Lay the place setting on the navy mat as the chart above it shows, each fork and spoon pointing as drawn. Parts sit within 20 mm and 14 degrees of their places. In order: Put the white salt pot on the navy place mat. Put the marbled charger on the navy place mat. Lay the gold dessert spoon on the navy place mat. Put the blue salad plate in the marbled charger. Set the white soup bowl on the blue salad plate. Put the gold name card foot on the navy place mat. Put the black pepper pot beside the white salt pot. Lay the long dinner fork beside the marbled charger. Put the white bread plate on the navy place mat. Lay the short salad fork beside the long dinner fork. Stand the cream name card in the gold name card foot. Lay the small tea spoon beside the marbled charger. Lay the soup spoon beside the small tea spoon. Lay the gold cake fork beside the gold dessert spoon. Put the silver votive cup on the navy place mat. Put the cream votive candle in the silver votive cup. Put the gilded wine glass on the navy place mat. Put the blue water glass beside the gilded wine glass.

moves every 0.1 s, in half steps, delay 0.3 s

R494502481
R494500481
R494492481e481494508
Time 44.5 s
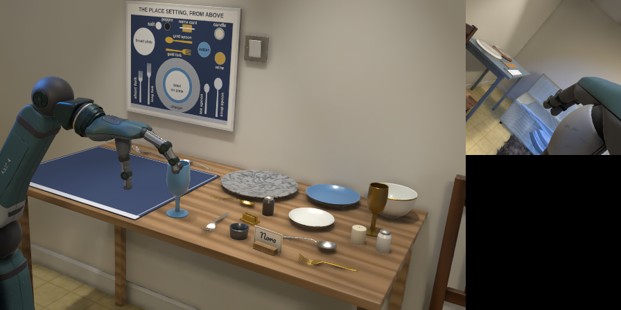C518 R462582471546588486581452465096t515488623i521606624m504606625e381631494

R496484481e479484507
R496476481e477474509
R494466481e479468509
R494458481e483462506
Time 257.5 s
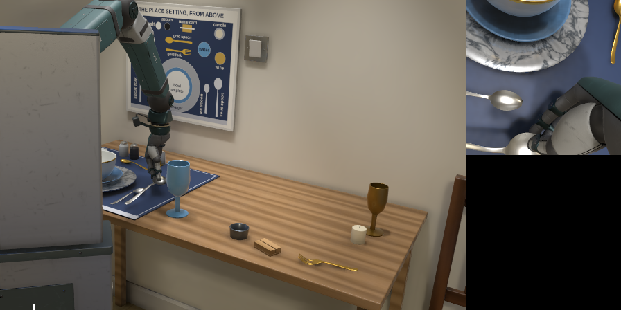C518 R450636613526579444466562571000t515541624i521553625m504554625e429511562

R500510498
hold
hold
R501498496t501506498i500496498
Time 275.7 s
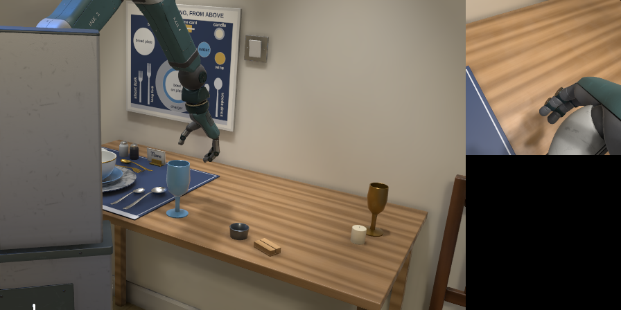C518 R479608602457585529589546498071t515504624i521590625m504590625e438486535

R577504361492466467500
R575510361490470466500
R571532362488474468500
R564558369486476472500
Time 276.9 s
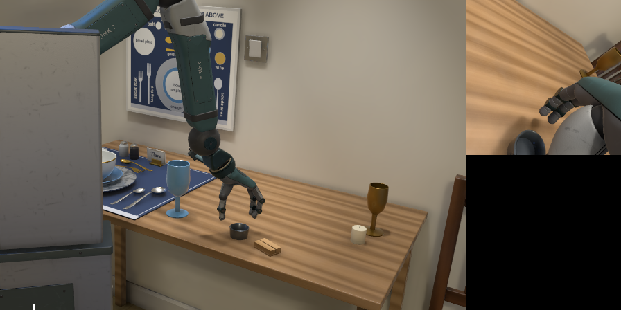C518 R509634548498600500591502541071t515504624i521590625m504590625e463497519

R514522470502500500500
R517542464
R514544468
R511534475502498500500
R509518477
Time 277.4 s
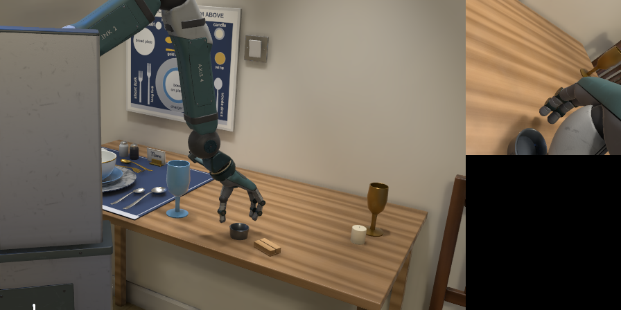C518 R509636547499600499591501541071t515504624i521590625m504590625e465498519

hold
R509502477
hold
Rt500506500i500493500m500495500
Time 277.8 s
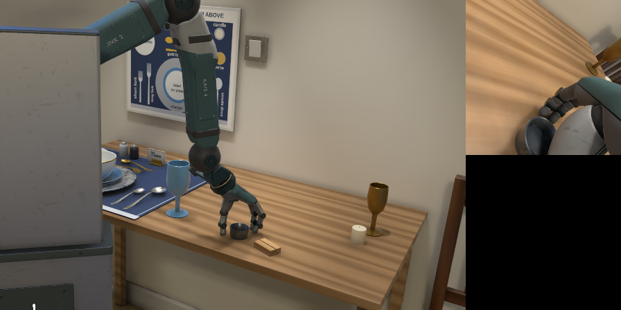C518 R510643546499600499591501540071t515504624i521590625m504590625e469504520

hold
Rt500505500i500494500m500495500
Rt500505500i500494500m500495500
Rt500505500i500494500m500495500
Ri500495500m500495500
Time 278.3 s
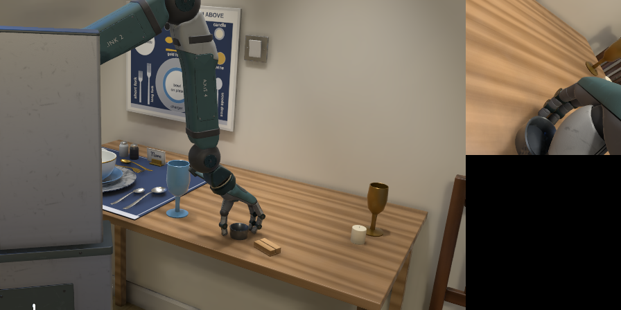C518 R510643546499600499591501540061t515509624i521584625m504585625e469504520

Rt500504500i500495500m500495500
Rt500504500i500495500m500495500
Rt500504500m500495500
Rt500499500i500501500m500495500
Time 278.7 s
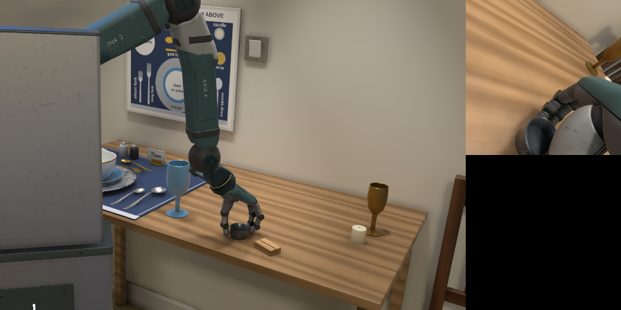C518 R510643546499600499591501540048t515514624i521577625m504579625e469504520

Rm500495500
Rt500504500i500498500m500500499
Rt500512498i500493499m500499499
Rt501518498i500490499m500497499
R509500477m500495499
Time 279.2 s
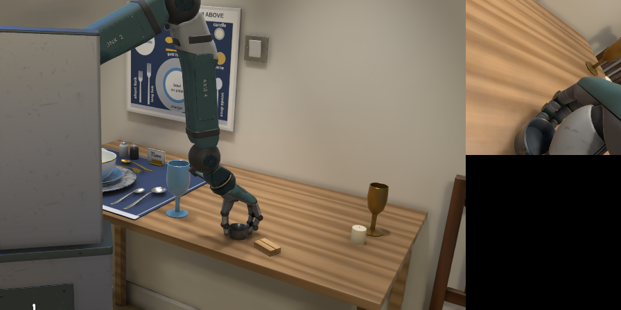C518 R510643546499600499591501540046t515514624i521576625m504573626e469504520

R509488477t501516497i499489498m500493498
R509474479
R509452481m500493499
R508434489502496500500
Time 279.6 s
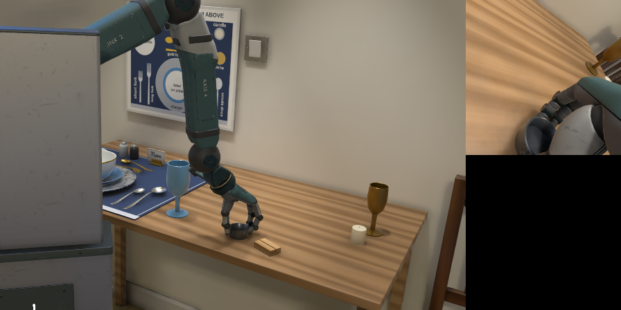C518 R510643546499600499591501540042t515518624i521575625m504575625e469504520

R498422516502488500500
R490420547502482502500
R482440574502476502500
R478466592502472502500
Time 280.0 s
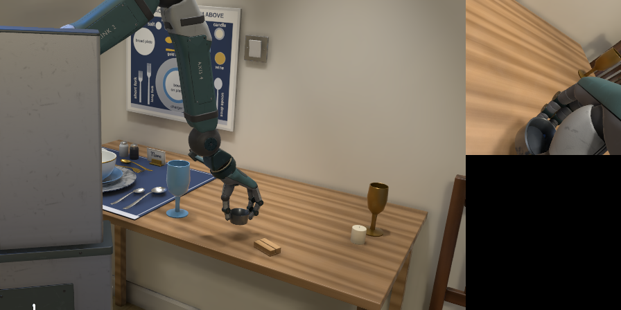C518 R509631548500600499591501542041t515517624i521574625m504574625e463496518

R477488602502472502500
R476498606502472502500
R474500608502472500500
R474502608502474500500
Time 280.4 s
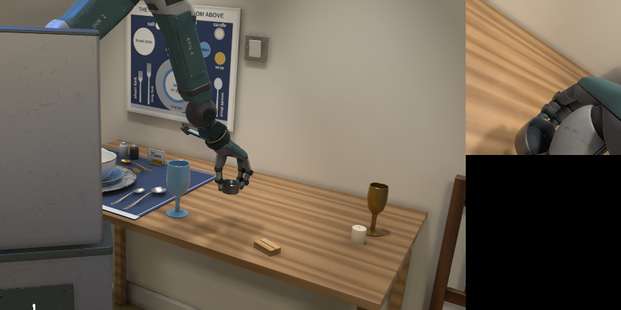C518 R503620569499600498582501557041t515517624i521574625m504574626e451487522

R476502608504476503500
R475502612504476503500
R475502612502478500500
R473502611502478500500
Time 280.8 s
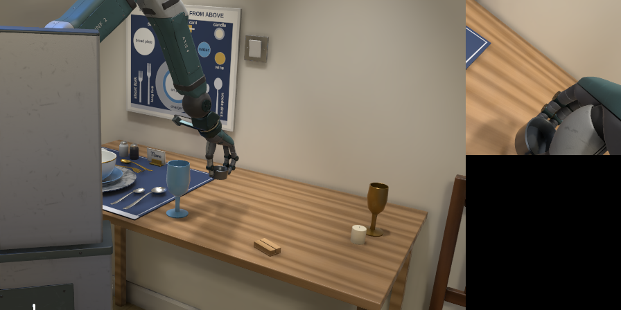C518 R495619595499600498569502572041t515517624i521574625m504574626e447491533

R473502611502480500500
R475502612504482503500
R475510612504484503500
R476524608502484500500
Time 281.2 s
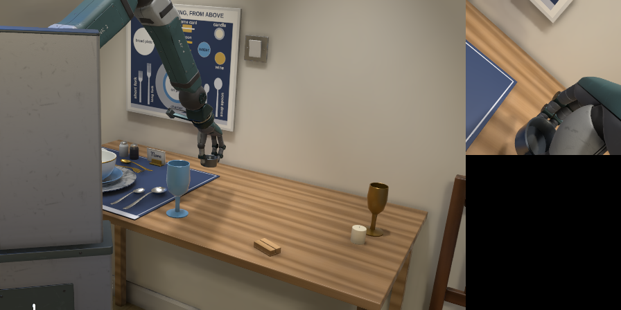C518 R486620625500600498555502583041t515517624i521574625m504574626e442500547

R480554588502486500500
R487576567502490500500
R497576536
R507560509504498501500
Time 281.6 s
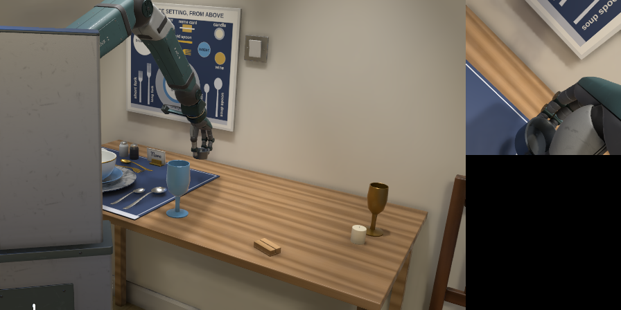C518 R479625649500600498546502589041t515517624i521574625m504574626e439514559

R509534493
hold
hold
R511500491
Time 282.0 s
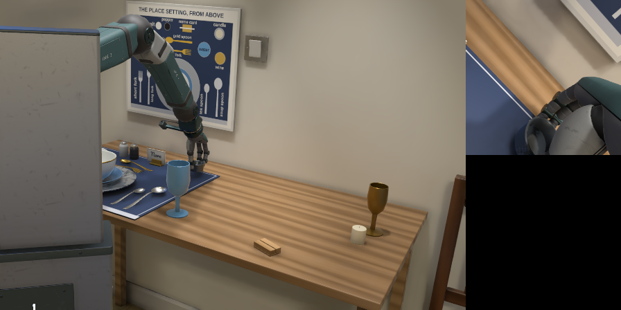C518 R477637655500600498544502590041t515517624i521574625m504574626e439525564

Rt500516497m501494498
hold
R513500490
R515500490
R518500488
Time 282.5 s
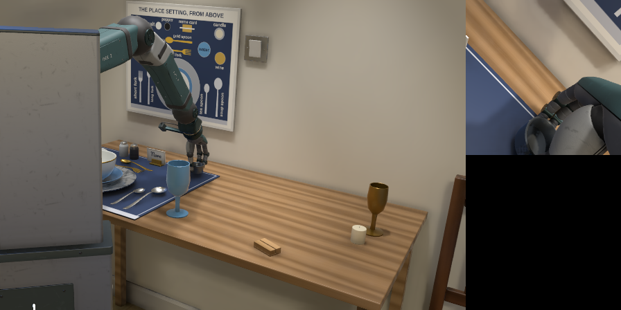C518 R477638655500600499544501590041t515517624i521574625m504574625e439526564

hold
R513500490
hold
hold
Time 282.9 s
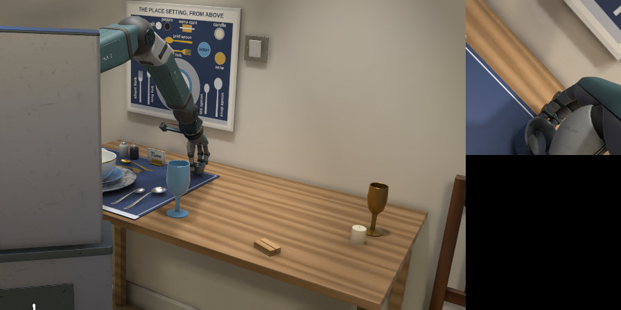C518 R478638655500600499544501590041t515518624i521574625m504574625e440526564

R508508499
R503514504
R504518503
R508514497
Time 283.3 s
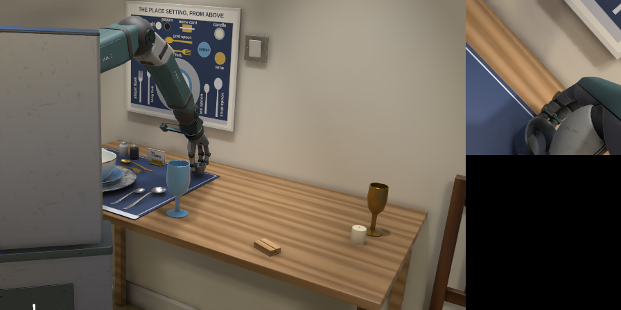C518 R478638655500600499544501590041t515518624i521574625m504574625e440527564

R509510491
hold
hold
hold
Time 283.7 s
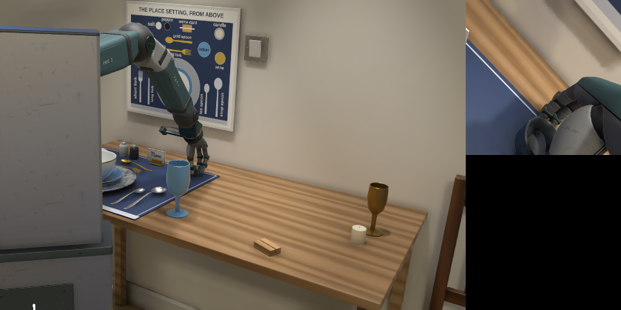C518 R477642656500600499544501590041t515518624i521574625m504574625e440530565

Rt500508499i500495499m500497499
Rt500501500i500499500m500499500
Rt500498500i500502500m500502500
Rt500496500i500504500m500504500
Rt500491500i500511500m500512500
Rt500491500
Rt500495500m500506500
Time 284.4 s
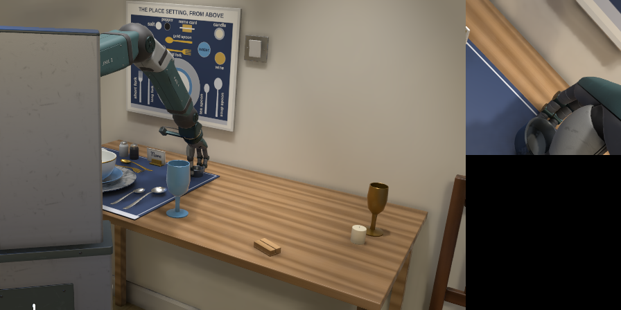C518 R477642656500600499544501590045t515515624i521576625m504576625e440531565

hold
hold
Rt501501500
hold
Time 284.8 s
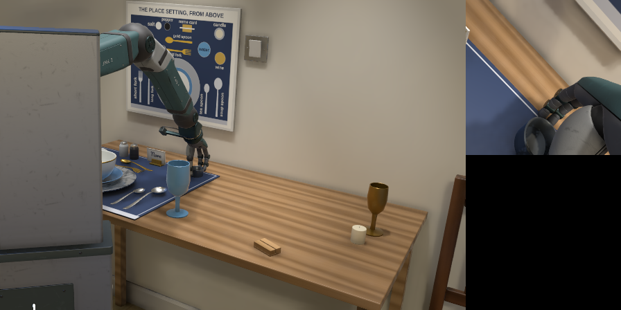C518 R477642656500600499544501590063t515508624i521586625m504586626e440531565

hold
R511492491
R511480491
R511460489
R512436487
R523410481500502502500
R539394463500506502500
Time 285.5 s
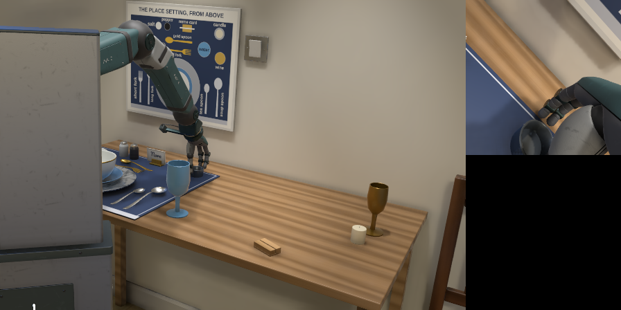C518 R477637656500600499544501590063t515508624i521586625m504586625e439527564

R560400439500510502500
R583422418500514502500
R597452404500518502500
R606476397502520502500
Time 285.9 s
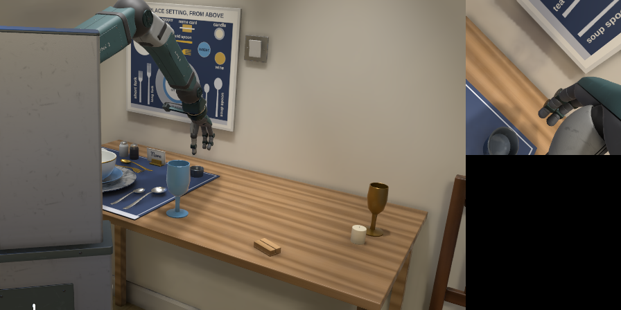C518 R481619652500600499547501588063t515508624i521586625m504586625e439515560

R611490394502520500500
R611498390500520502500
R611502390500522502500
R612502388502522502500
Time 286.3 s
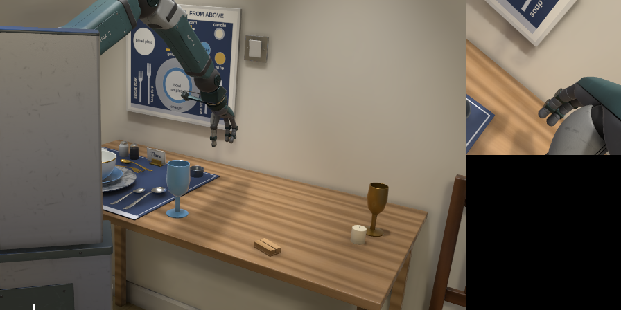C518 R502609631500600499561501579063t515508624i521586625m504586625e446502546

R612500388502522500500
R612500386502520500500
R610502383500520502500
R610502383502522502500
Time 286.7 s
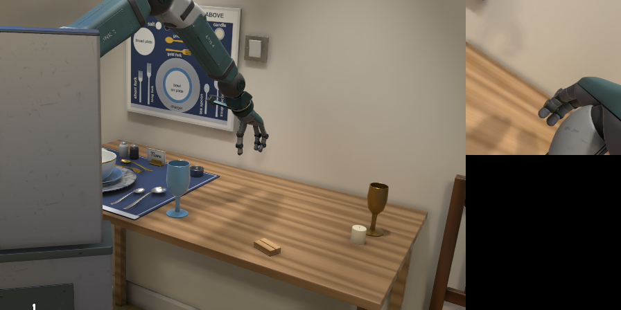C518 R521609613499600499573501569063t515508624i521586625m504586625e453501540

R610500383502522500500
R608502381502520500500
R606500381502520500500
R606502381502520500500
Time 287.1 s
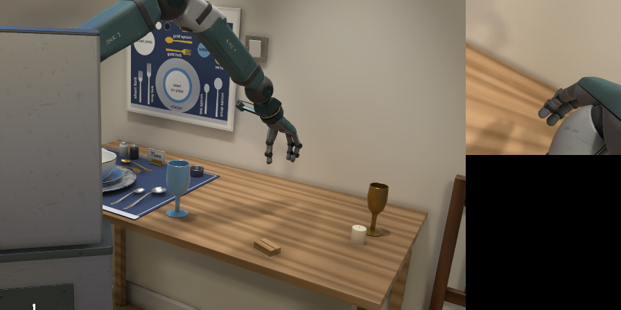C518 R542609593499600499584502555063t515508624i521586625m504586626e461503532

R606500381502518500500
R605502379502518500500
R602502380502518500500
R600502386502516498500
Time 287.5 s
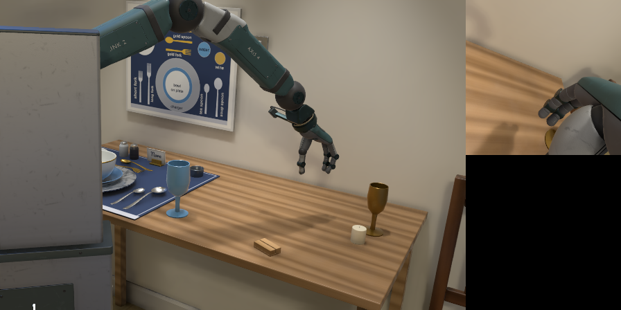C518 R563609572499600499591502541063t515508624i521586625m504586625e471509523

R581510402502512498500
R554522426502508500500
R531522452
hold
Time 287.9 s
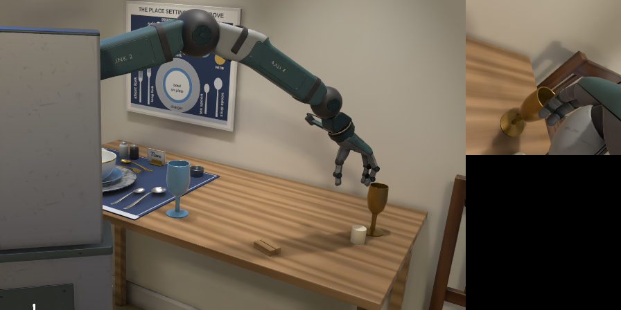C518 R584609552499600499596502527063t515508624i521586625m504586625e480520514

R507502477
hold
R505502478
R503514476t500503500i500498500m500499500
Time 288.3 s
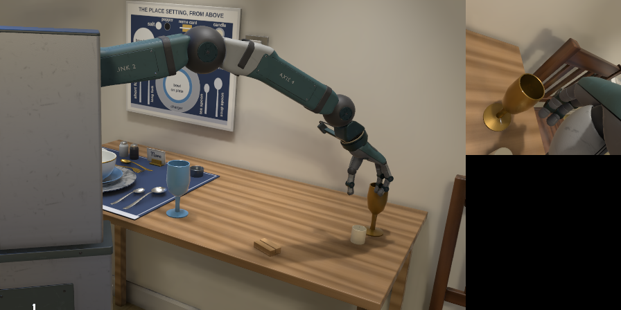C518 R588612547498600499597502525063t515508624i521586625m504586626e483528512

R501536474t500509500i500494500m500497500
R502558472t500504500i500498500m500499500
R503574474t500509500i500494500m500496500
R503580476t500497500i500501500m500499500
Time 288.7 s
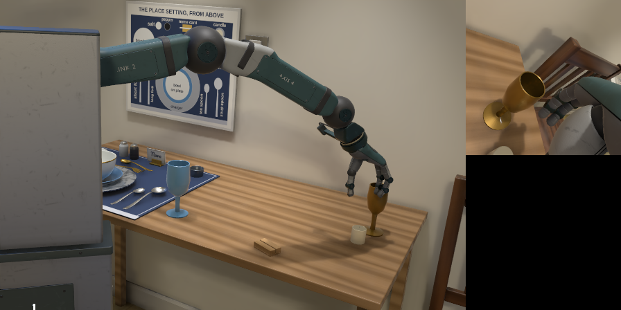C518 R588615546499600499597502525058t516511624i521583625m504585626e484529511

R503580478
R505566480
R505548480
R505528480
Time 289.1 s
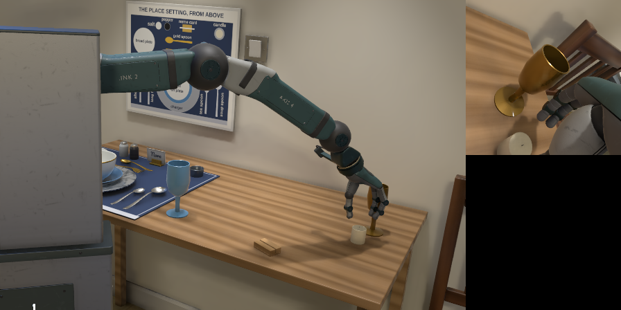C518 R588632545498600499597502524054t515513624i521582625m504583626e486540512

hold
R505504480
hold
hold
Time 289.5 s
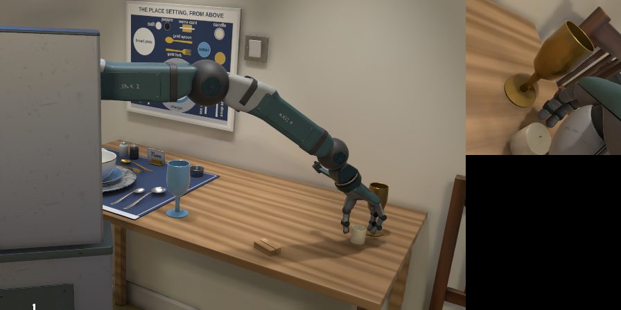C518 R588639545499600499597502524057t515511624i521583625m504583626e486545512

Rt500505500i500495500m500495500
hold
Rt500505500i500495500m500495500
Rt500504500i500495500m500494500
Rt500504500i500495500m500494500
Rt500504500i500495500m500494500
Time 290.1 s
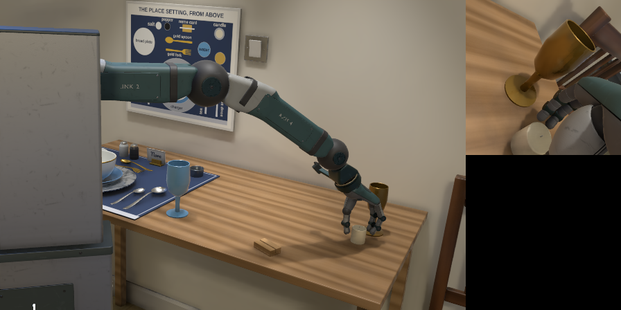C518 R588639545499600499597502524050t515514624i521579625m504579626e486546512

Rt500504500i500495500m500494500
Rt499504500i500495500m500494500
Rt499504500i500495500m500494500
Rt500499500i500495500m500497500
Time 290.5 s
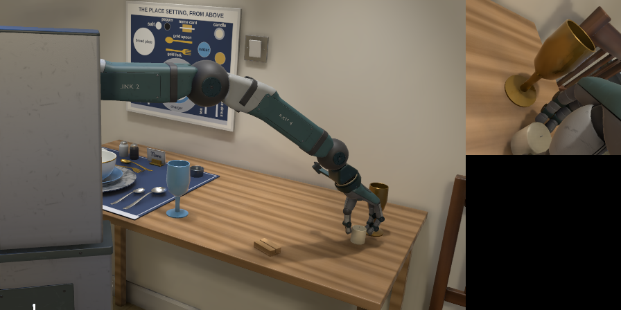C518 R588639545499600499597502524039t516519624i521573625m504572626e486546512

Rt500504499i500498499m500498499
Rt501511498i500496499m500497499
Rt501517496i500493498m500496498
Rt501517497i500491498m500495498
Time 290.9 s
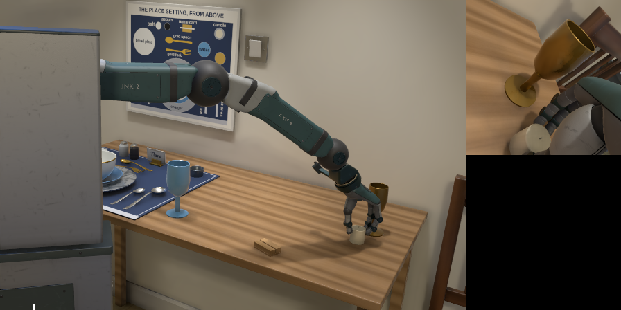C518 R588639545499600499597502524032t515520625i521568625m504567626e486546512

R505494480i499490498m500493498
R505484480t501516497
R501472476
R496464467502500500500t501516496i500490497
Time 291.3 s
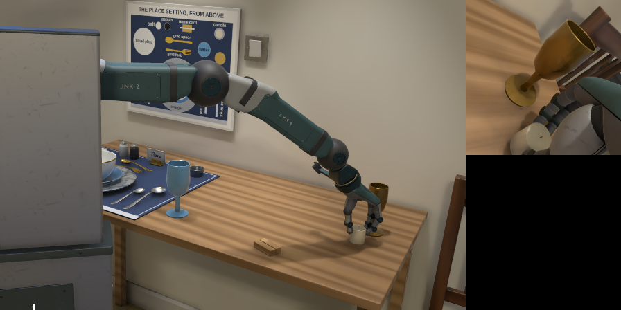C518 R588639545499600499597502524030t515523624i522568625m504567626e486546512

R484448466504500499500
R473428476505498495500
R458420500505494491500
R444434527506488487500
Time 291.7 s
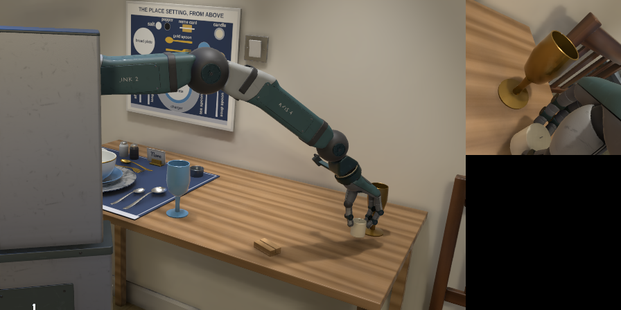C518 R586632543499600499597501524029t515523624i521568625m503567626e486539511

R431454547506484483500
R422476558509482479500
R417492562511480475500
R417502564513480476500
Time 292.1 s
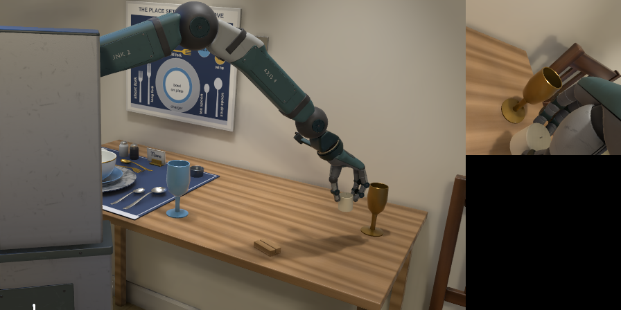C518 R573615552511599503595489530029t515523624i521568625m503567626e476512514

R419504566513480476500
R419504566513478478500
R421504566513478481500
R423504567510478485500
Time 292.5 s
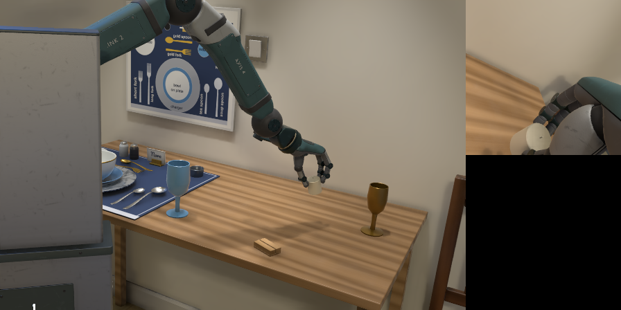C518 R557614568527596512587470540029t515523624i521568625m503567626e470505519

R422504568507476491500
R424502569504478497500
R424502571502478502500
R426502573495476507500
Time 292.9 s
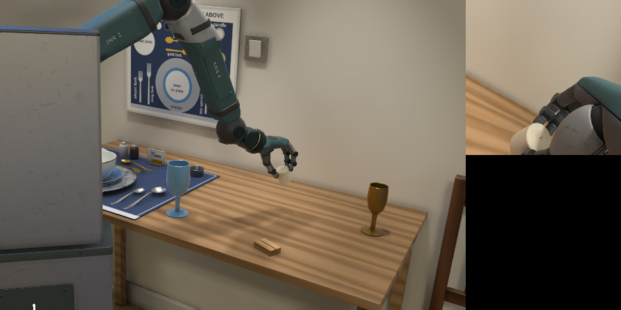C518 R538614587538590523575456550029t515523624i521568625m503567626e464503528

R426500573490476513500
R428498575488478517500
R428498575484478518500
R429498577481478520500
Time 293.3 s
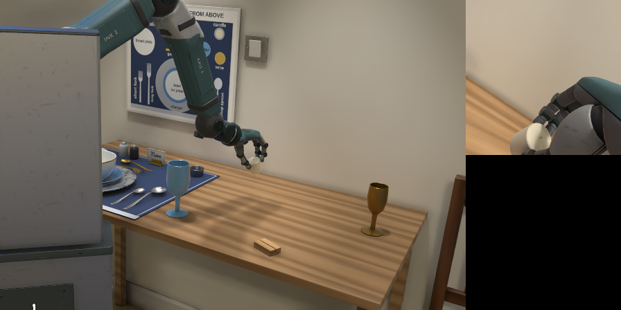C518 R519614605531591527566459562029t515523624i521568625m503567626e456501537

R429498579479478519500
R429498579477478519500
R427500579478478517500
R427506579482478514500
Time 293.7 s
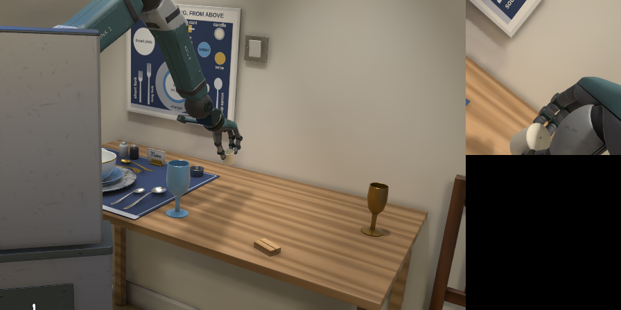C518 R500614624515597518560476577029t515523624i521568625m503567626e447499543

R438524575487482510500
R455548567489486509500
R479558554493490505500
R504550535
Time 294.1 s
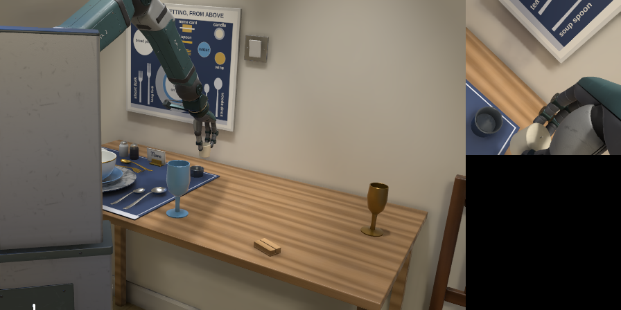C518 R480616645502600502547497588029t515523624i521568625m503567626e438506554

R514532514
R514514500
hold
hold
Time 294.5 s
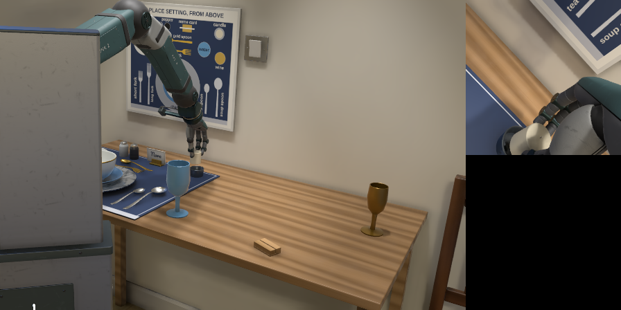C518 R477626654500600498544502590029t515523624i521568625m503567626e438516561

hold
R513512496
R516522500
R514524498
R513520496
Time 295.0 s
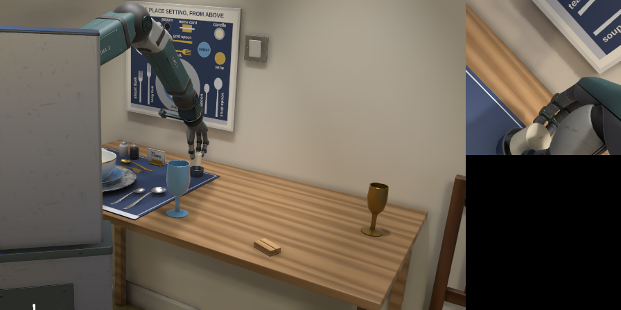C518 R477627655500600499544501590029t515523624i521568625m503567626e438519562

R511518491
R511518491
R511518491
R511516491
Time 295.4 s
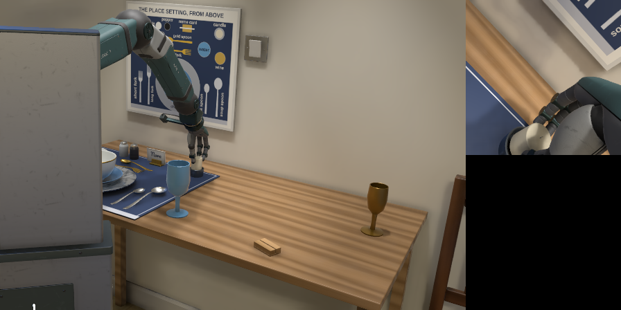C518 R477632656500600499544501590029t515523624i521568625m503567626e439523563

R511508491
hold
hold
Rt500512497i499493498m501495498
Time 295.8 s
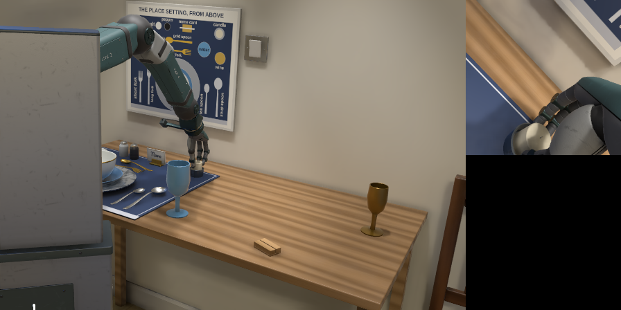C518 R478635656500600499544501590029t515523624i521568625m503567626e439526564

Rt500504499i500497499m500498499
Rt500499500i500501500m500501500
Rt500497500i500503500m500503500
Rt500496500i500505500m500505500
Rt500484500i500517500m500519499
Rt500482500i500521500m500519500
Rt500487500i500515500m501517500
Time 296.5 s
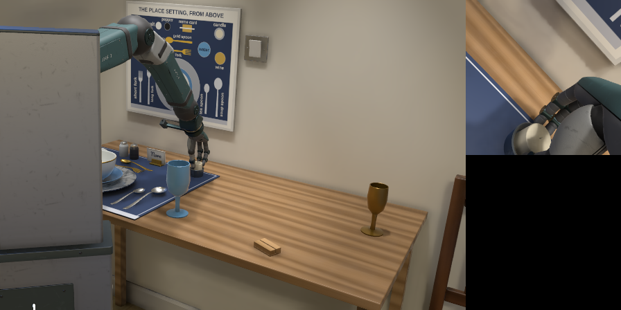C518 R478636656500600499544501590035t515520624i521570625m503569626e439526564

Rm501508500
hold
hold
hold
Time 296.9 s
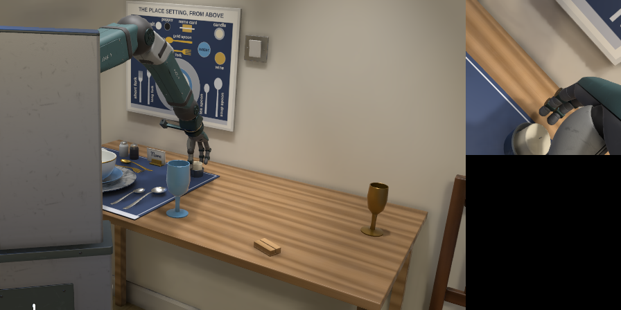C518 R478636656500600499544501590072t515503625i521590625m504590626e439526564

R509498491
R509488491
R511472491
R513446490
R518424484500502502500
R536404470503510504500
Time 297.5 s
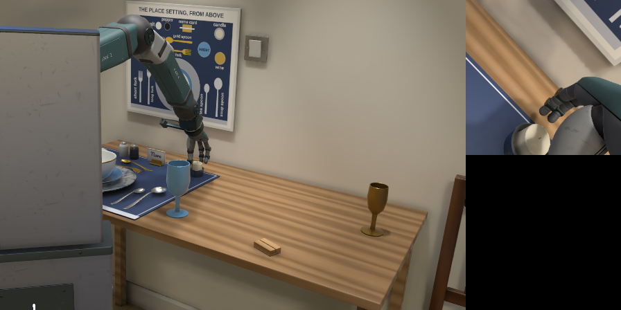C518 R477635656500600499544501590074t515502625i521591625m504592626e439525564

R561396453505518507500
R585414433507526507500
R603442419509530507500
R617470410511534509500
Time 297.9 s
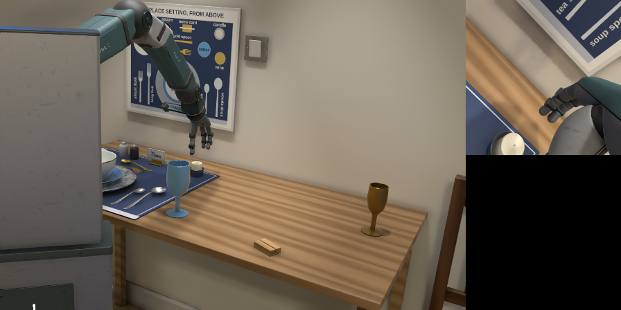C518 R480619654499600500547500588074t515502625i521591625m504592626e439514559

R621486405513538510500
R624496401513538508500
R624502399513538508500
R624502399515540508500
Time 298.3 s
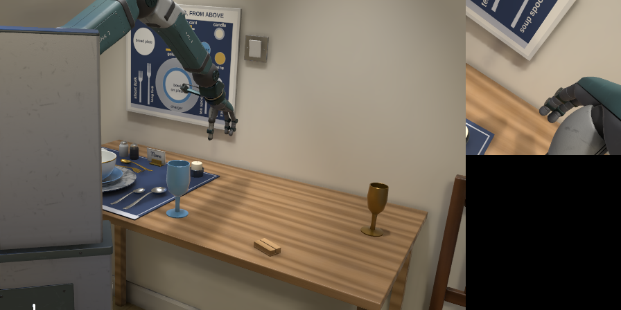C518 R498605641495600507566498575074t515502625i521591625m504592626e444503549

R622502397517540508500
R623502395517538506500
R623502395517538506500
R623502393520538505500
